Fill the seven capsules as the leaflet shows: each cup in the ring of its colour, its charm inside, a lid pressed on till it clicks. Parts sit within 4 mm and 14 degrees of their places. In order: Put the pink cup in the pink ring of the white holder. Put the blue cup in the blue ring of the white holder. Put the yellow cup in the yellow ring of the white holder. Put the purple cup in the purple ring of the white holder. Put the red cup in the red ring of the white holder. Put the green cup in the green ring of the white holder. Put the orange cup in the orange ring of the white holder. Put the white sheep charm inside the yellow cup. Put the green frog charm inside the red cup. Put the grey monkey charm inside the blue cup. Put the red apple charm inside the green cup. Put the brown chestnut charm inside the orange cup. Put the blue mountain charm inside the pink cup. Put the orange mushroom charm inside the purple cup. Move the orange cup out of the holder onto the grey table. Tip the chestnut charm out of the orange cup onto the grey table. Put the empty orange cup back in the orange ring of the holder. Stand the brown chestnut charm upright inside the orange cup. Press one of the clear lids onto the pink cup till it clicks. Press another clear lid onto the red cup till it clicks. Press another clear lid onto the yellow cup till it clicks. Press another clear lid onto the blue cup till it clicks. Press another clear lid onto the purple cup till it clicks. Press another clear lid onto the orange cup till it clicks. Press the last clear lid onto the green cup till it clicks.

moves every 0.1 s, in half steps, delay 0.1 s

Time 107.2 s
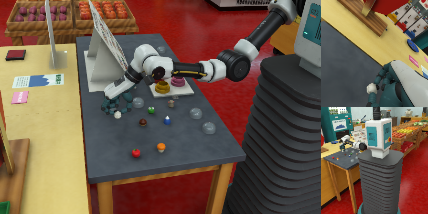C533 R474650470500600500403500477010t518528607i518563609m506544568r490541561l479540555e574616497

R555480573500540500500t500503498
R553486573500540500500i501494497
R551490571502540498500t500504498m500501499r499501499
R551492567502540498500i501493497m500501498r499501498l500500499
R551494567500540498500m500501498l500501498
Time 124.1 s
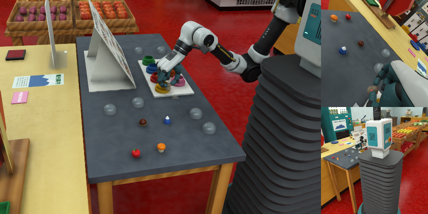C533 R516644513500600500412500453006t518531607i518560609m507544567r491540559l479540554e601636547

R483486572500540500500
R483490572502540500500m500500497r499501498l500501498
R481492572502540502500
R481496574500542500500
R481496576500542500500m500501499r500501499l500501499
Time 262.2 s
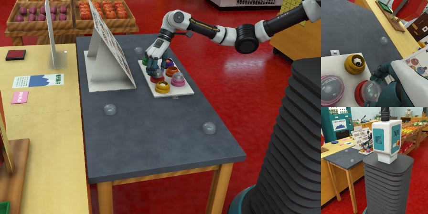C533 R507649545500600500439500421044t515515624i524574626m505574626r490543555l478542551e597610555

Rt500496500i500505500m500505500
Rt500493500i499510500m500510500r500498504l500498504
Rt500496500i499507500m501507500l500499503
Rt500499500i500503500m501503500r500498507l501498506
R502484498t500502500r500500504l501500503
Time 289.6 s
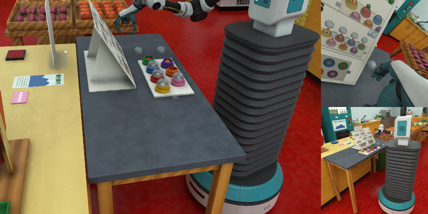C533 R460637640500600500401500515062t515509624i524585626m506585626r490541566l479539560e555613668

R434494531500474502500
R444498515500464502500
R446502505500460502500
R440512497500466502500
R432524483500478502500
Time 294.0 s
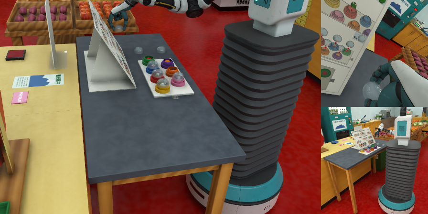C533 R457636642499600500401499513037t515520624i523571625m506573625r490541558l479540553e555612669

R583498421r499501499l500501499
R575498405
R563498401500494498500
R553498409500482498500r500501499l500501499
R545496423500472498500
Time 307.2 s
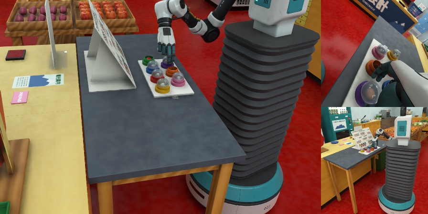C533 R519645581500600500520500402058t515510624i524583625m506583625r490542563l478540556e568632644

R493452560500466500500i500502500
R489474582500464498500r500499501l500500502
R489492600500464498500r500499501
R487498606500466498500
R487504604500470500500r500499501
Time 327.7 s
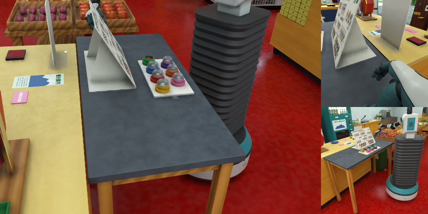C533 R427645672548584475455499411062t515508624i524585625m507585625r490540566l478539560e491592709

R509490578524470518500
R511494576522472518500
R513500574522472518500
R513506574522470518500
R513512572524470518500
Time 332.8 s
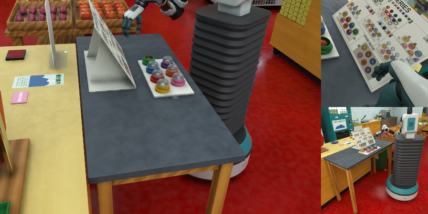C533 R473638633494600494433491426062t515508624i524585625m507585625r490540566l478539560e530628715

B480498467
B473497457
B467497448
B462497439
B458497431
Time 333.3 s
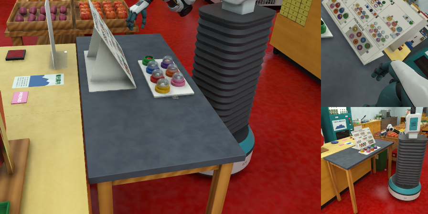C533 R479638666493600495422491438062t515508624i524585625m507585625r490540566l478539560e549628738

B454497426
B452497423
B450497420
B450497419
B450497420
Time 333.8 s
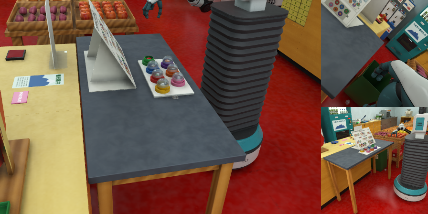C533 R503638720492600497408491463062t515508624i524585625m507585625r490540566l478539560e590628768

R502498496 B452497423
B454497426
B458497432
B462497439
B468497447
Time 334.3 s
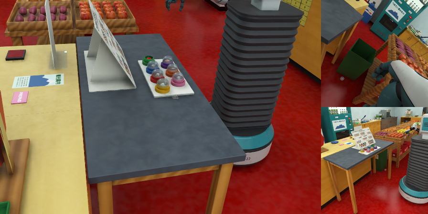C533 R535638758491600499401491486062t515508624i524585625m507585625r490540566l478539560e626628783

B474497457
B480498467
B487499479
B494499490
hold
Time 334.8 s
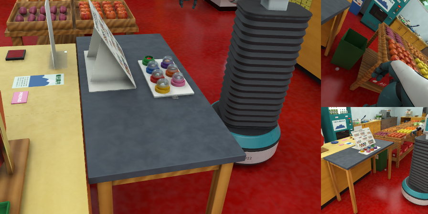C533 R555638774491600500400491499062t515508624i524585625m507585625r490540566l478539560e653628788

hold
hold
hold
hold
R498508492500492500500
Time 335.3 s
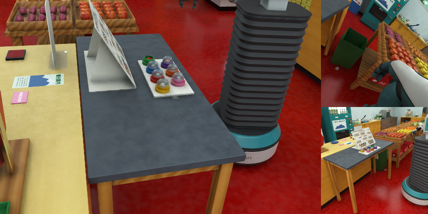C533 R554638774491600500400491499062t515508624i524585625m507585625r490540566l478539560e653628789

R494522488502482500500
R492538482502470498500
R490548478502464498500
R488552476502460498500
R488552476502460498500
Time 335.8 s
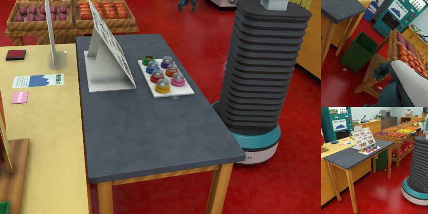C533 R553647771493600499403493477062t515508624i524585625m507585625r490540566l478539560e653629787

R488552476502460498500
R490552476500460498500
R490550478500462498500
R490550478502460498500
R488552476502460498500
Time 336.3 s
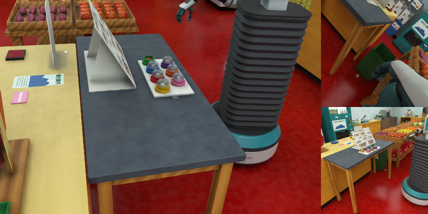C533 R550661765495600498417495445062t515508624i524585625m507585625r490540566l478539560e649631782

R488552476502460498500
R490552476502460498500
R490550478502460500500
R490550476502460498500
R490552476502460498500
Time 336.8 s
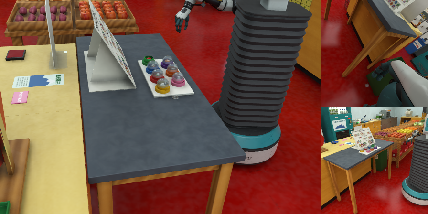C533 R547677759498600499444498417062t515508624i524585625m507585625r490540566l478539560e637634772

R490552476502460498500
R490550478502462498500
R490548478502462498500
R490544480502464498500
R494534484502472500500
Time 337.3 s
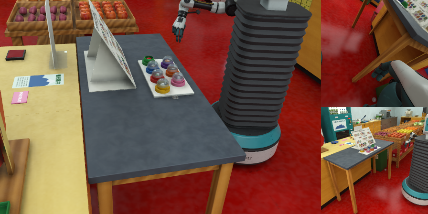C533 R544690754500600499476499403062t515508624i524585625m507585625r490540566l478539560e623632763

R496522488502482500500
R500510494502490500500
hold
hold
hold
hold
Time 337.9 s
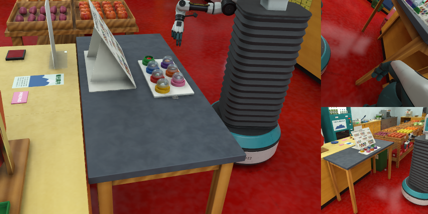C533 R543694752500600500484500401062t515508624i524585625m507585625r490540566l478539560e620631761

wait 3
R502498500
R502504500e500508502
R502512498e500518502
R502522498e500528502
R502530498e500536504
R502538498e500544504
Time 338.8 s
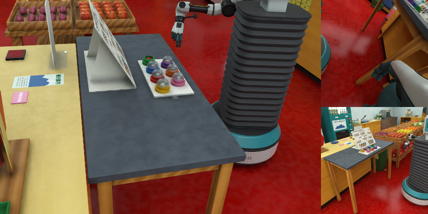C533 R544698752500600500484500401062t515508624i524585625m507585625r490540566l478539560e620636761

R502544498e500548504
R502550500500500500500e498548504
R502548500e498548504
R502540498e500548504
R502536498500500500500e500548504
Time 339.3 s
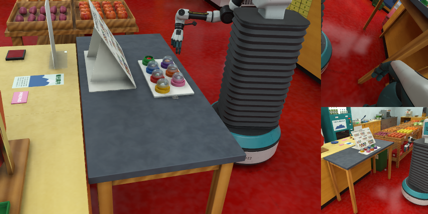C533 R544710752500600500484500401062t515508624i524585625m507585625r490540566l478539560e620648761

R504540498e500548504
R502538498e500548504
R502540498e500548504
R502538498e500548504
R502538498500500500500e500548506
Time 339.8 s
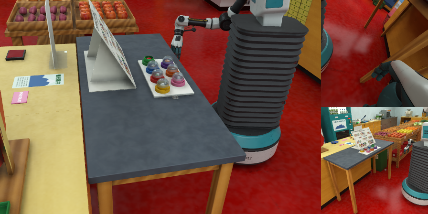C533 R544721752501600500484500401062t515508624i524585625m507585625r490540566l478539560e621661762

R502536500e500550506
R502538500e500552506
R502542500e500552506
R502542498e500552506
R500538500500500500500e500550506
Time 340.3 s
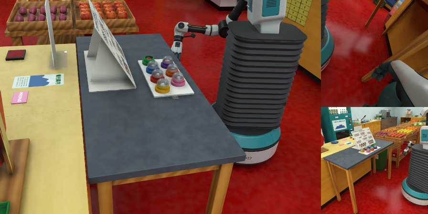C533 R545733752501600500484500401062t515508624i524585625m507585625r490540566l478539560e621674763

R502538500e500550506
R502540498e500552506
R502542498e500552506
R502540498e500552506
R502538498e500552508
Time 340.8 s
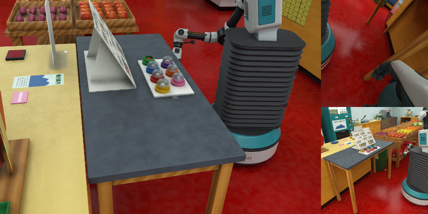C533 R544744752501600500484500401062t515508624i524585625m507585625r490540566l478539560e622687764

R502536498e500552508
R502538500e498552508
R500538500e498552510
R500538500e498554510
R502540498e500556510
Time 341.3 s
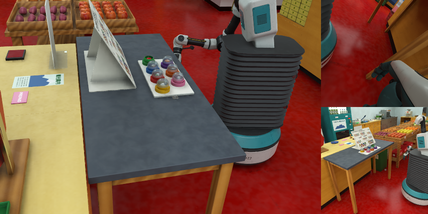C533 R544754752501600500484500401062t515508624i524585625m507585625r490540566l478539560e622701767

R502540498e500556510
R500540498e498556510
R500538500e498556512
R500538500e498554514
R500538500e498554514
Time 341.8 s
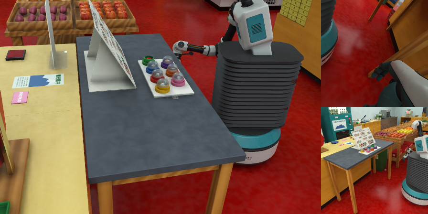C533 R544765752501600500484500401062t515508624i524585625m507585625r490540566l478539560e623715769

R500536498e498554514
R498528500e498552518
R498520500e498548520
R498512498500500502500e498534514
Re498516508
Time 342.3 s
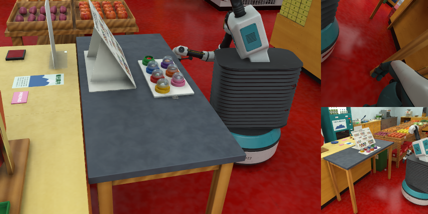C533 R544773752501600500484500401062t515508624i524585625m507585625r490540566l478539560e623727773

R498496500
hold
hold
hold
hold
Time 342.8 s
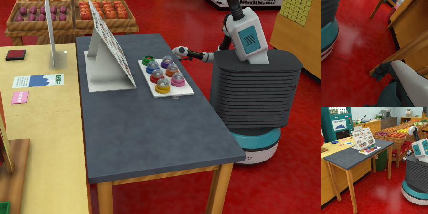C533 R543773752500600500484500401062t515508624i524585625m507585625r490540566l478539560e623727774

R520516506504498502500t500505500i500495500m500495500
R540532515508498502500t500513500i500488500m500488500
R560548523510498502500i500488500m500488500
R566552525512498504500t500511500i500488500m500488500
R570558527512496504500t500510500i500488500m500488500
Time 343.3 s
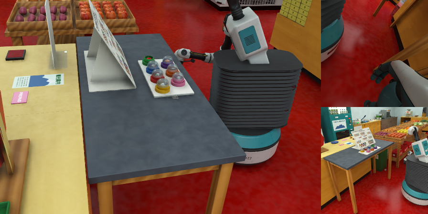C533 R552780756499600505485505401039t515520624i524574626m507574625r490540566l478539560e633727775

R570558527512496504500t500509500i500494500m500495500
R570558529514498502500t500503500i500495500m500495500
R570558527514498502500t500503500
R570558527514496504500t501506499i499495499m500496499r500500499l501500499
R570558527512496504500t500502500i500499500m500499500r500501500l501500500
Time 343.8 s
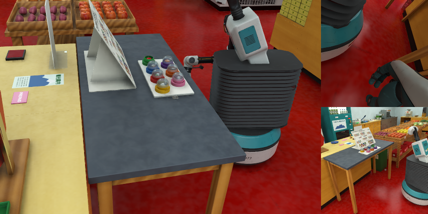C533 R569796763496599516488516402020t515529624i524563626m507564625r490540566l478539560e649724776

R570556527512496504500
R570558527514498502500
R568556527514498502500i500501500
R570558527514498504500
R570556527512496504500
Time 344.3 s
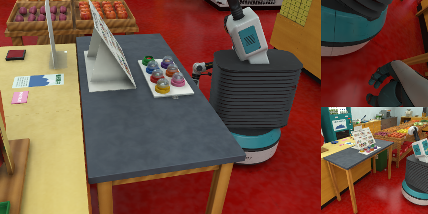C533 R586811771492596527490526404018t515530624i524563626m507563625r490541566l479539560e660721773

R570556527512496504500
R570556529514496504500
R570558527514498504500
R568556527514498502500
R566554525512496502500
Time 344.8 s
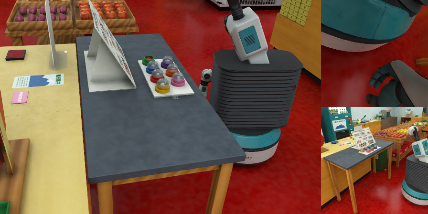C533 R604826779488592537491536407018t515530624i524563626m507563625r490541566l479539560e666719769

R554544521510496502500
R540532517508498502500
R520514508
hold
hold
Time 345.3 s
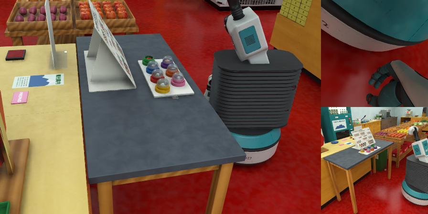C533 R614835783486589543492542410018t515530624i524563626m507563625r490541566l479539560e666720767

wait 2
B500498503
B501493510
B502488518
B503484525
B503479532
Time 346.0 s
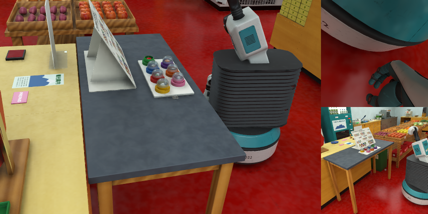C533 R610835785485589542496542409018t515530624i524563626m507563625r490541566l479539560e662720772

B504475539
B505470545
B506466552
B507462558
B508460562
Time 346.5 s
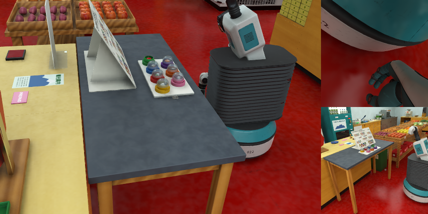C533 R593835790478589539510542410018t515530624i524563626m507563625r490541566l479539560e645720787

B508456567
B509453573
B510450577
B511449578
B511447582
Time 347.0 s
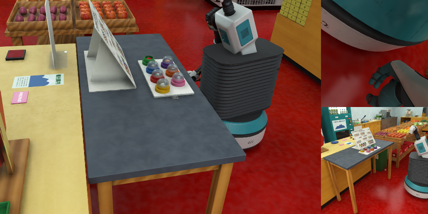C533 R565835794469589532533542416018t515530624i524563626m507563625r490541566l479539560e615720804

B511446584
B511445585
B512444586
B512443587
B512444586
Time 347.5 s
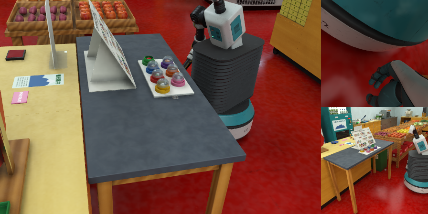C533 R532835787460589521558542430018t515530624i524563626m507563625r490541566l479539560e576720813

B512445586
B511447582
B511448581
B510451576
B510452574
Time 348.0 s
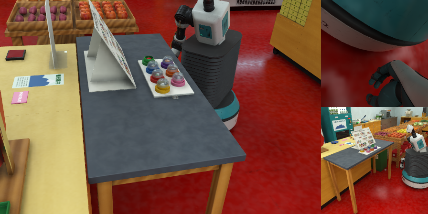C533 R502835772456589508576542451018t515530624i524563626m507563625r490541566l479539560e538720810

B509455569
B508458564
B507462559
B506466553
B505469548
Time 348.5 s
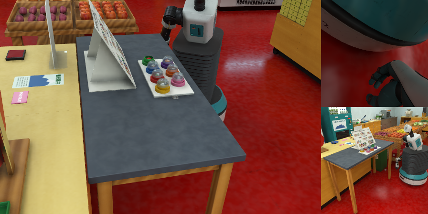C533 R484835753455589497586542470018t515530624i524563626m507563625r490541566l479539560e510720799

B505473541
B504478534
B503483527
B502487520
B501492512
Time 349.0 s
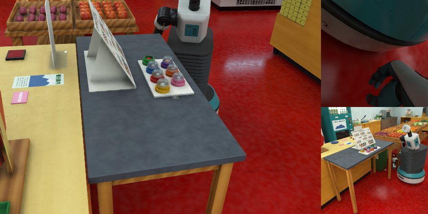C533 R475835742456589492589542482018t515530624i524563626m507563625r490541566l479539560e497720792

hold
hold
hold
B502496500
B507486499
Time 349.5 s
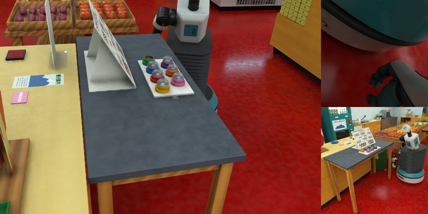C533 R475835741456589491589542483018t515530624i524563626m507563625r490541566l479539560e495720791

B514473498
B520461497
B524453496
B525450495
B524452496
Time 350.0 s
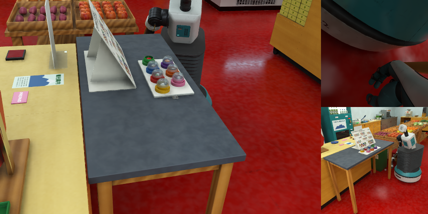C533 R455835734456589491589542482018t515530624i524563626m507563625r490541566l479539560e474720783

B521460497
B515471497
B508485498
hold
hold
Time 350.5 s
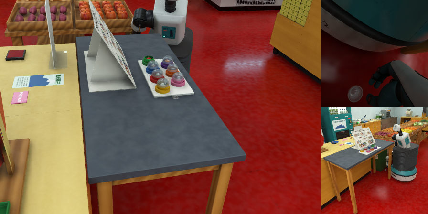C533 R438835728456589492589542481018t515530624i524563626m507563625r490541566l479539560e461720778

hold
hold
hold
hold
R496514498
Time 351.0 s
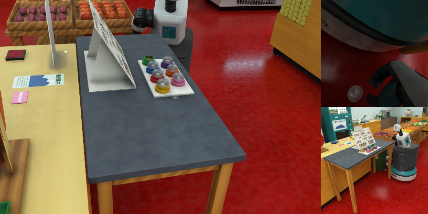C533 R439835728456589492589542481018t515530624i524563626m507563625r490541566l479539560e461720778

R492532494
R490546490
R488552490
R490544492
R492532494
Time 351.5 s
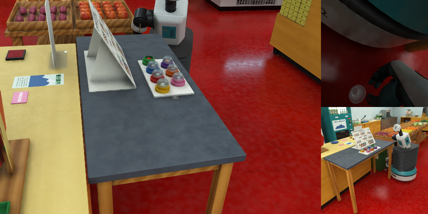C533 R436846726456589492589542481018t515530624i524563626m507563625r490541566l479539560e461726766

R496514498
hold
R500498502
hold
hold
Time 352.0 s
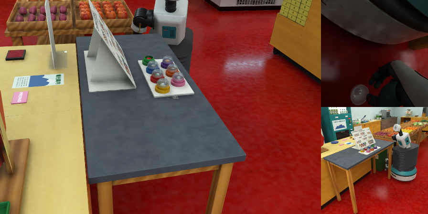C533 R436849726456589492589542481018t515530624i524563626m507563625r490541566l479539560e461727763

R500512500
R500530500
R500536500
R502528500
R502520500
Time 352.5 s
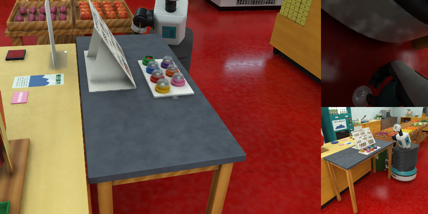C533 R436855726456589492589542481018t515530624i524563626m507563625r490541566l479539560e461730753

R500514500
R500508500
R500502500
hold
hold
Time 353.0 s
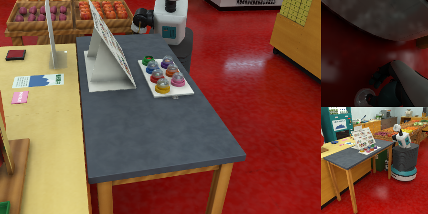C533 R436859726456589492589542481018t515530624i524563626m507563625r490541566l479539560e461730747

hold
Rt500505500i500495500m500495500
hold
Rt500505500i500494500m500494500
Rt500505500i500494500m500494500
Rt500505500i500494500m500494500
